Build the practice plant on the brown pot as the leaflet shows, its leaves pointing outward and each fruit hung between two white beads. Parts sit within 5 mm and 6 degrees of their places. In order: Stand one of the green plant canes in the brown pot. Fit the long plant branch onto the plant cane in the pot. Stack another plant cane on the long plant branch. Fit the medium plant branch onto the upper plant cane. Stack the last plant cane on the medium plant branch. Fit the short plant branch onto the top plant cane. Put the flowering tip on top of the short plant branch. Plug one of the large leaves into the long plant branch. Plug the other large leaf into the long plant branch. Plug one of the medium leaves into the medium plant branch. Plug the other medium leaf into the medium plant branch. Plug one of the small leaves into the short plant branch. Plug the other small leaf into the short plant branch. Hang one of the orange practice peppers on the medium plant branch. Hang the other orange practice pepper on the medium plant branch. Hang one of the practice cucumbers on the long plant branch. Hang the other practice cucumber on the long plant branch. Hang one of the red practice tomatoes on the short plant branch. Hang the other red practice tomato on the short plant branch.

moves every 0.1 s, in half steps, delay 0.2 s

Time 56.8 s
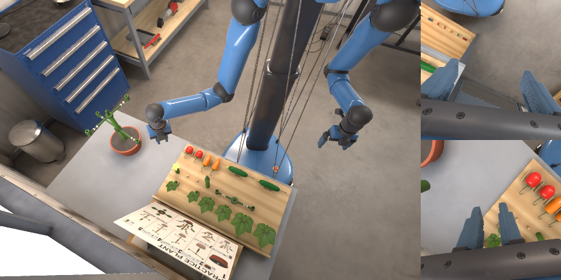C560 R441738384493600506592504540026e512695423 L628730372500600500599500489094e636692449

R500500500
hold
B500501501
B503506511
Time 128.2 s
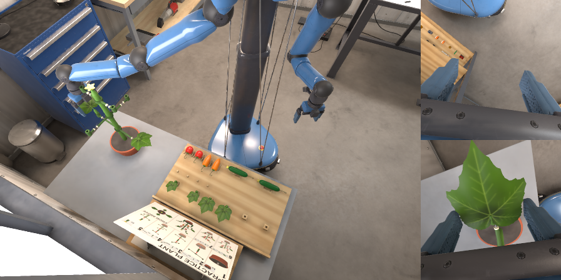C560 R345731431499600500557500582094e424668445 L615750421500600500600500509094e608712498

R496452498499500501500
R476434486491500505500
R456422470484500512500
R454418450483502511500
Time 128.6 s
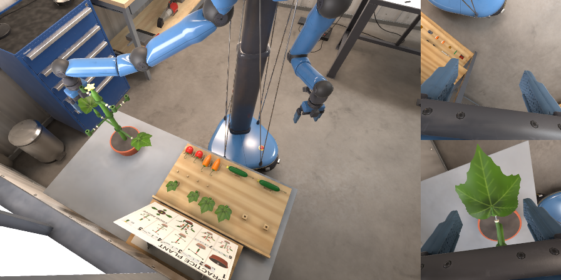C560 R343721429497600497557504582094e423666445 L615750421500600500600500509094e608712498

R470426432484506506479
R488436416487510504500
R505450405489514500500
R525462400490516495500
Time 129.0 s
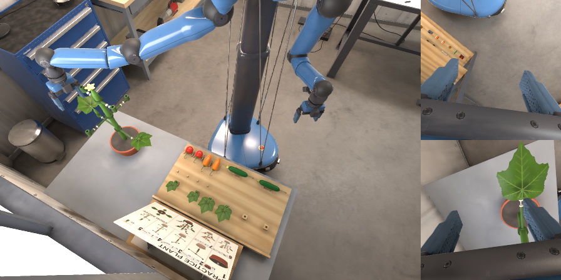C560 R336705416491599486560517579094e419655441 L615750421500600500600500509094e608712498

R540476402492518494500
R550490407495520494500
R558500413496522493500
R567508419496524490500
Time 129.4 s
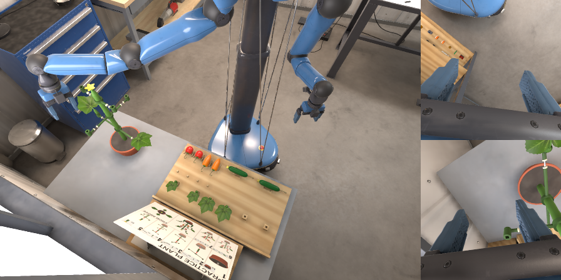C560 R344699394492598481571519568073e422656431 L615750421500600500600500509094e608712498

R572514422498524489500
R576520426500524489500
R580524431500524489500
R583528437500524489500
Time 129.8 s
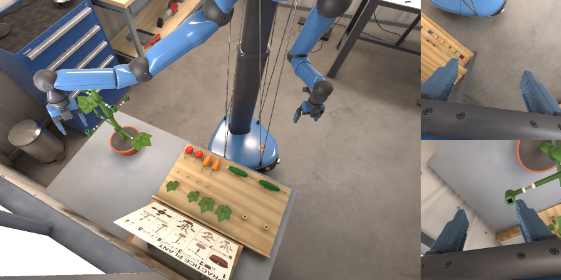C560 R359702376496598481583514554073e430666422 L615750421500600500600500509094e608712498

R584530441502524490500
R584532444502524490500
R584534446502524490500
R587538449502524490500
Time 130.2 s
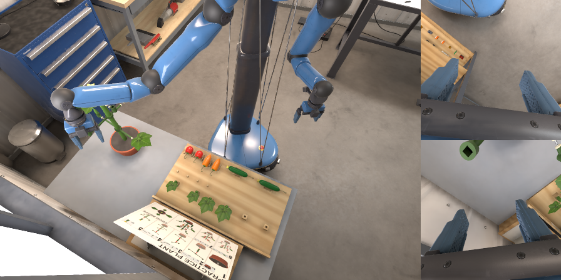C560 R378709363500598483593507537073e440675416 L615750421500600500600500509094e608712498

R589538452503524492500
R589540455505524490500
R588540457505524490500
R589542458503522492500
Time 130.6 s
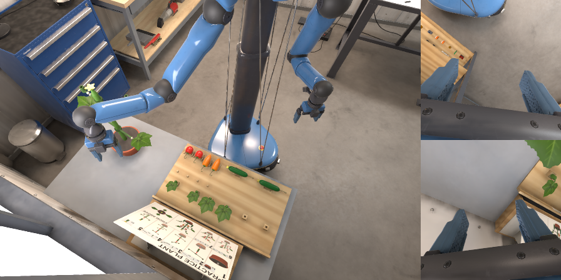C560 R397717352503599485598500519073e451684412 L615750421500600500600500509094e608712498

R589542461504522493500
R591542462504522493500
R590542465504522493500
R592544467504522493500
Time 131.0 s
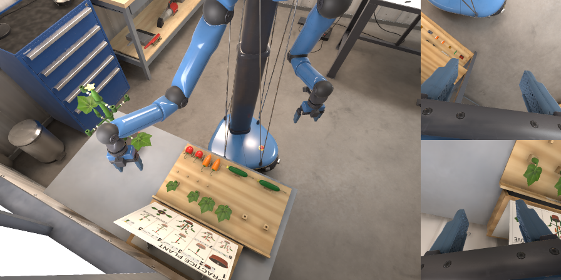C560 R417727343506599487600494501073e462690410 L615750421500600500600500509094e608712498

R592542467506522495500
R592544469506520495500
R590544471504518496500
R590544471504518496500
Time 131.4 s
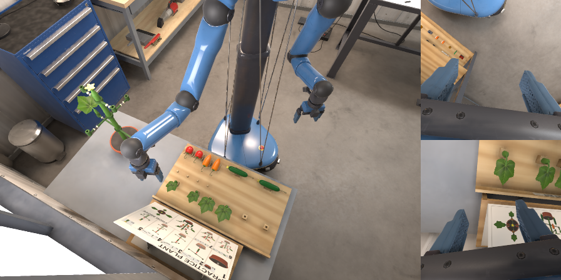C560 R437736336508599491598490484073e473695409 L615750421500600500600500509094e608712498

R593544474506518497500
R594546475506518497500
R591544475507518499500
R593544477507516499500
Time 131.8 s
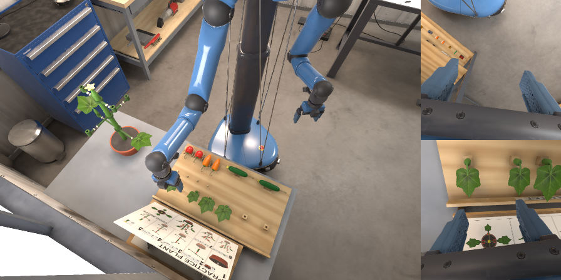C560 R458747330509599494595489470073e482697407 L615750421500600500600500509094e608712498

R594544478507514502500
R591542481507512504500
R587538482505510506500
R574530486507508507500
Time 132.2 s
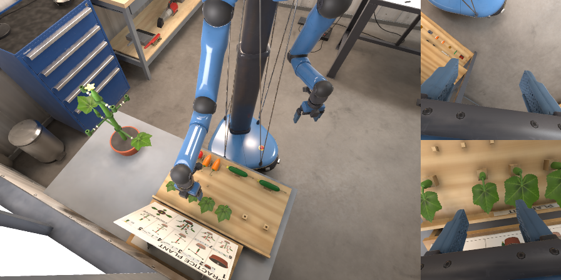C560 R478757325507600499591493459073e491696404 L615750421500600500600500509094e608712498

R557520491507504510500
R531510495
hold
hold
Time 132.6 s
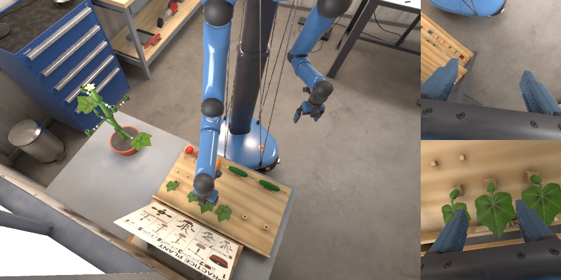C560 R491762322501600503590500456073e498694400 L615750421500600500600500509094e608712498

R499500501
hold
hold
R499514499
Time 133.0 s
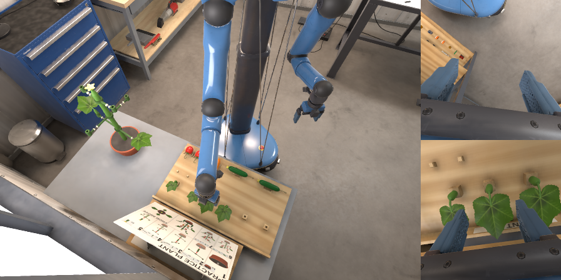C560 R491762323501600503590500456073e498694400 L615750421500600500600500509094e608712498

R499530499501502499500
R499538501
R500538503
R500532503
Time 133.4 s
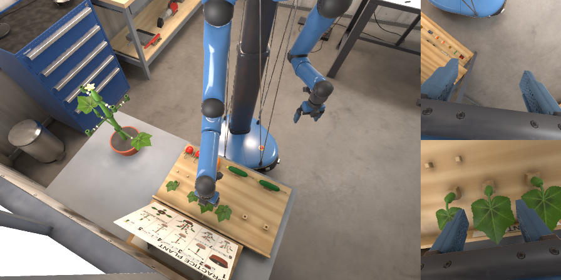C560 R491767322502600504589500455073e497693398 L615750421500600500600500509094e608712498

R501522501
R500512500
R500506500
hold
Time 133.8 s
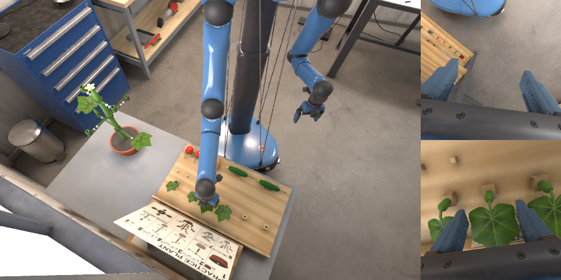C560 R491773323502600503589500455073e497692397 L615750421500600500600500509094e608712498

hold
R500500500500500500460
R500500500500500500460
R500500500500500500460
R500498500500500500460
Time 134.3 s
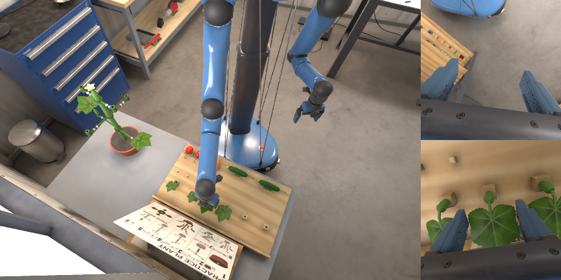C560 R491773323502600503589500455068e497691397 L615750421500600500600500509094e608712498

R500498500500500500490
R501500501500500500490
R501500501500500500490
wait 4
R500490500
R500478500
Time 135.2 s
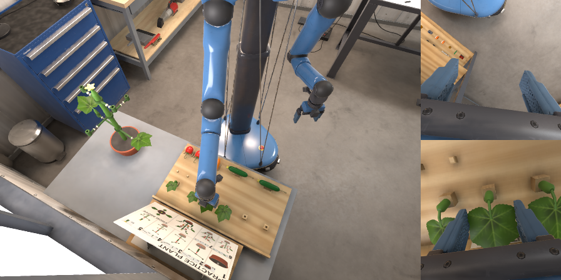C560 R491773323502600503589500455067e497692397 L615750421500600500600500509094e608712498

R500464500
R497452500
R477434505494498505500
R451422512490496510500
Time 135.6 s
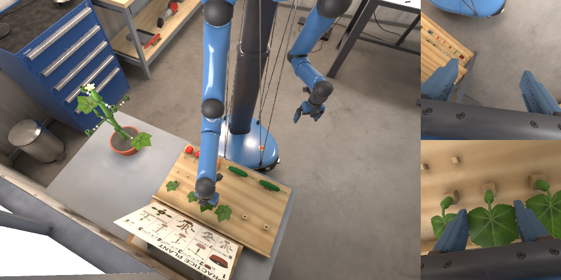C560 R491767323502600503589500455067e497694399 L615750421500600500600500509094e608712498

R430426521488496511500
R413436527490498510500
R406448528491500508500
R401454529493502510500
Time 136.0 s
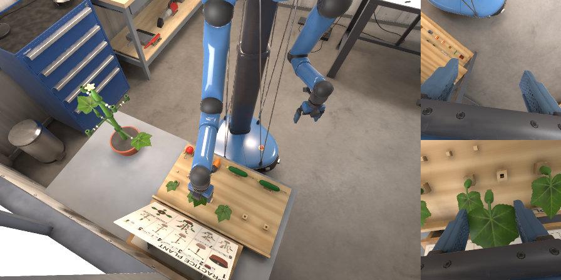C560 R479752326495600495590502457067e494700408 L615750421500600500600500509094e608712498

R400458530494504508500
R400456530493504507500
R403458530494504505500
R403458530494504505500
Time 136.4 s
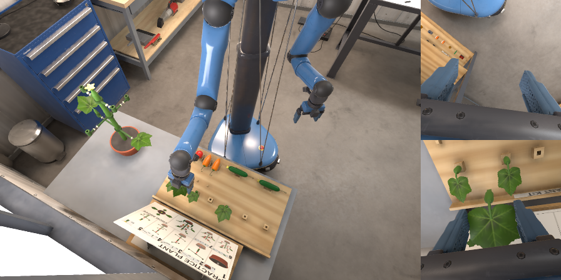C560 R458741332490599490589504455067e487702413 L615750421500600500600500509094e608712498

R403456530496504504500
R404456532496504504500
R403454530496504504500
R404454532497506503500
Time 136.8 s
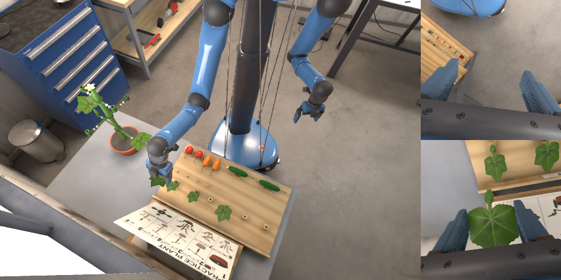C560 R436732339486598485588505453067e478701415 L615750421500600500600500509094e608712498

R405452533499506501500
R405452533499504501500
R408450533499504501500
R410450535500506500500
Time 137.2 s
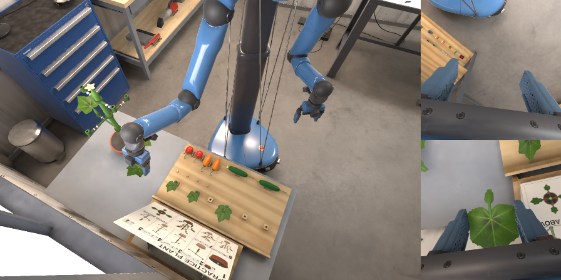C560 R415721346484597484586505449067e467696414 L615750421500600500600500509094e608712498

R411450536
R411448539501504499500
R411448542503506497500
R412450543504504496500
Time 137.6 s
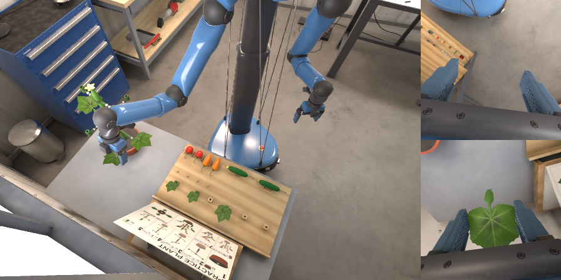C560 R394711354484597484584505446067e454687414 L615750421500600500600500509094e608712498

R416452548506504495500
R416454554507504493500
R420460558510504490500
R426468561513502488500
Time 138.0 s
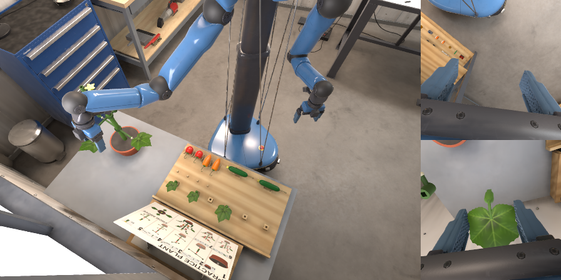C560 R375700364488599488583503444067e439672415 L615750421500600500600500509094e608712498

R443480556513500488500
R460492545512500489500
R479504525507500493500
R494510508
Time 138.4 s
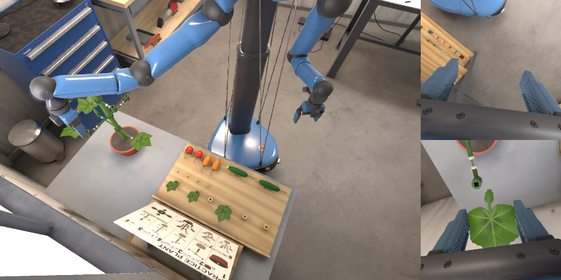C560 R361694377498600498582501443067e428655417 L615750421500600500600500509094e608712498

hold
R501502499
hold
hold
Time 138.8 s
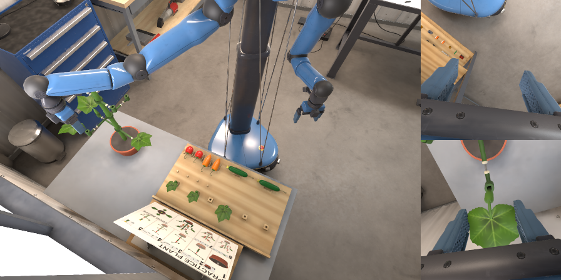C560 R359696379499600500582500443067e428654417 L615750421500600500600500509094e608712498

R501506501503498497500
R501512501506496495500
R500512500506496497500
R500508500
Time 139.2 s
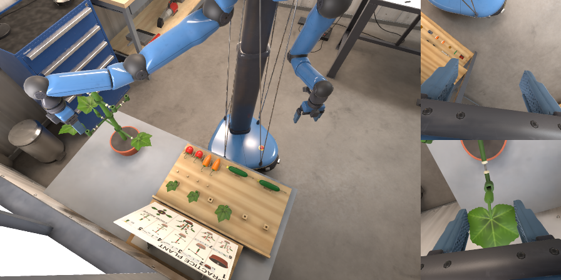C560 R359697379501600501583500444067e427651417 L615750421500600500600500509094e608712498

R500510500
R500512500
R501518501
R500522503500502500500
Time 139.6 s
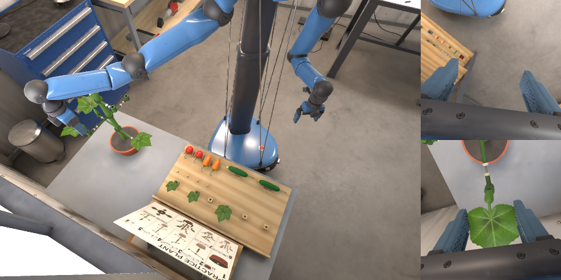C560 R359699379501600503584501445067e427651416 L615750421500600500600500509094e608712498

R499518501
R497510500
hold
R500498500
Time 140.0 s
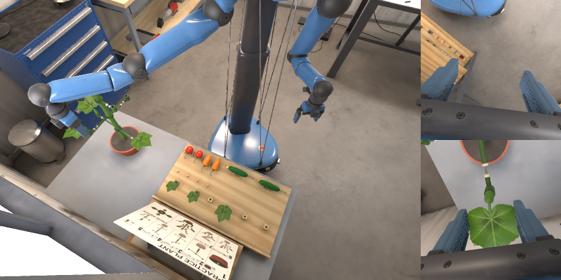C560 R359704379502600503583501444067e427652417 L615750421500600500600500509094e608712498

hold
hold
R500500500500500500511
hold
hold
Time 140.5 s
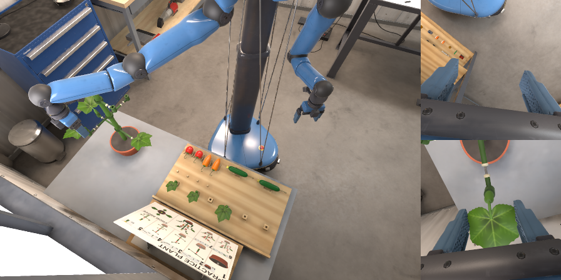C560 R359704379501600503583501444067e427652417 L615750421500600500600500509094e608712498

hold
hold
hold
hold
hold
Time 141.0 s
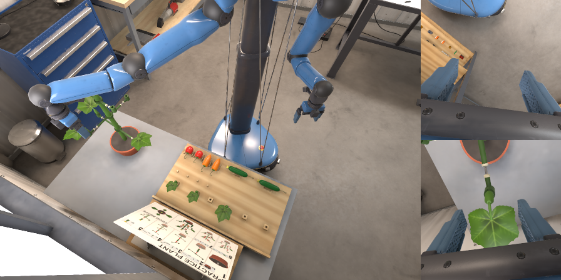C560 R359704379501600503583501444078e427651417 L615750421500600500600500509094e608712498

hold
R501490501
R500478500
R500464500
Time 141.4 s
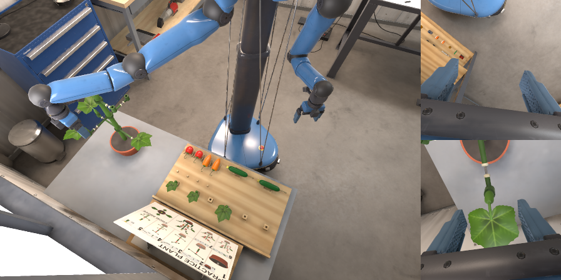C560 R359704379502600503583501444078e427652417 L615750421500600500600500509094e608712498

R504454493499500501500
R518450467496496504500
R536456439494492505500
R554484423496494504500
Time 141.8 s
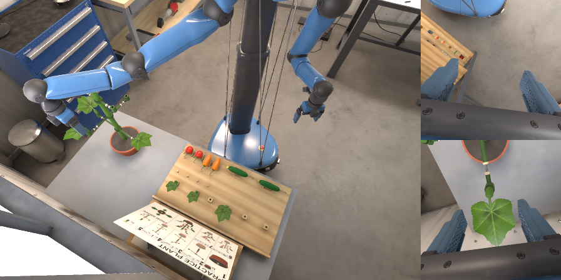C560 R359695378500600502583501444078e428651415 L615750421500600500600500509094e608712498

R565512420497496503497
R572532428
R575542436497498500500
R576548446
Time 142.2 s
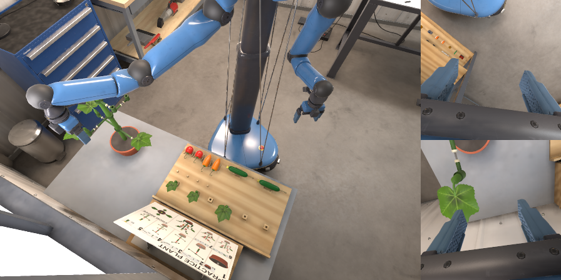C560 R372693361497600499586502448078e436658407 L615750421500600500600500509094e608712498

R578550452500498497500
R582554456502498496500
R584556461502498496500
R583556463504498496500
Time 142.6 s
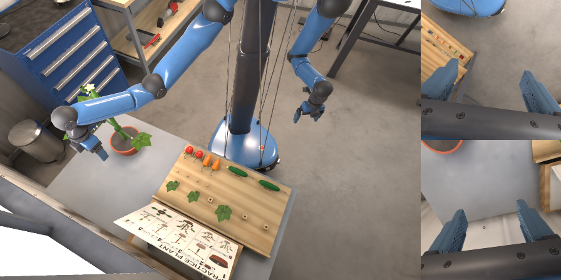C560 R389704350498600499586501449075e447669403 L615750421500600500600500509094e608712498

R585556468504496496500
R586556475504496496500
R589556478506496495500
R590554479506496495500
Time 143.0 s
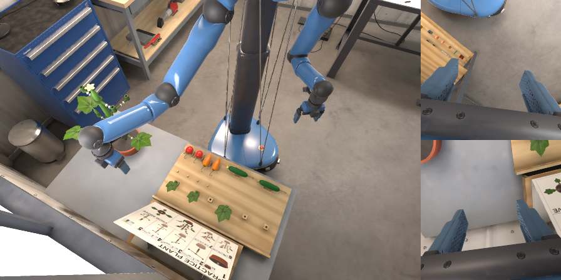C560 R408717342501600502587500451075e457678401 L615750421500600500600500509094e608712498

R590554482506496495500
R591554486507494493500
R592554491509494492500
R594552492510494493500
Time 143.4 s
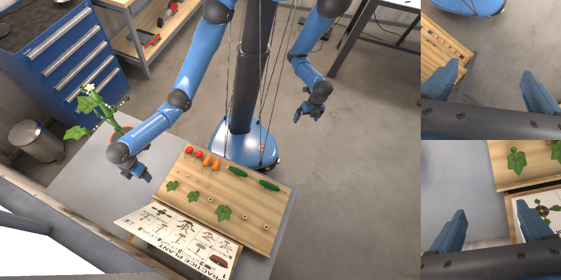C560 R427729338505600507589499454075e468685400 L615750421500600500600500509094e608712498

R594550495512492492500
R594548495514492492500
R593548498514492492500
R592546499516490491500
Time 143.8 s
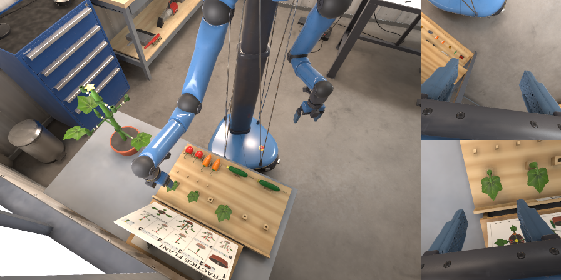C560 R448741336510598516591498459075e477688399 L615750421500600500600500509094e608712498

R589546502519488491500
R574538500517488492500
R555528501514490495500
R530514500509494497500
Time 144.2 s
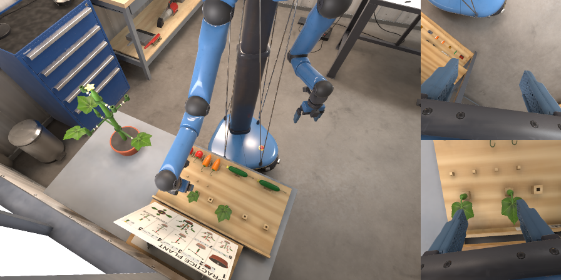C560 R468752336514594530594497466075e484685393 L615750421500600500600500509094e608712498

hold
hold
hold
hold
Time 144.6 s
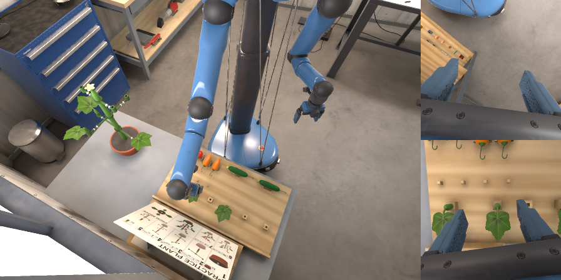C560 R474754336514592535595497469075e485682390 L615750421500600500600500509094e608712498

R500500500 B503503498
B508508495
B514514491
B520519488
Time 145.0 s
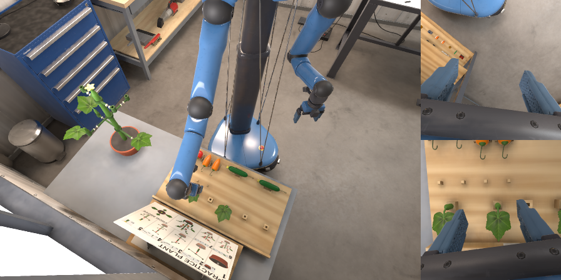C560 R473754336514593535595497469075e486682390 L615749420500600500600500509094e610712496

B525523485
B529527482
B532530480
B534532479
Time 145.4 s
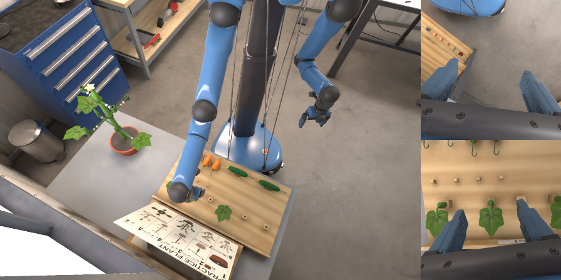C560 R477754330516593534594497465075e493682383 L623750409500600500600500505094e621712484

B535533478
B536533478
B535532478
B533531480
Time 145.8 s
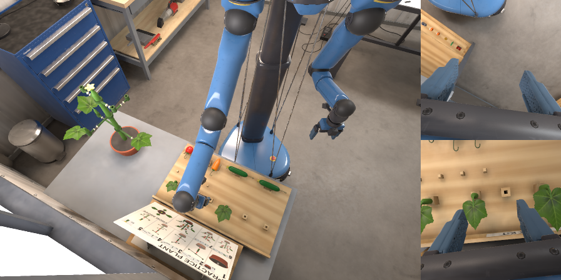C560 R483754322518593533591497459075e502682373 L633750391500600500600500498094e636712465

B531529481
B527525483
B522521486
B517517489
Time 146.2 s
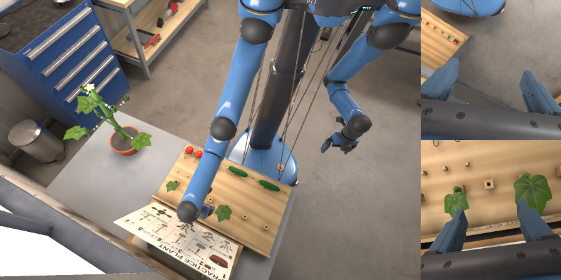C560 R488754313520592532588497453075e509682364 L642750372500600500600500492094e649712448

B512511493
B506505496
hold
hold
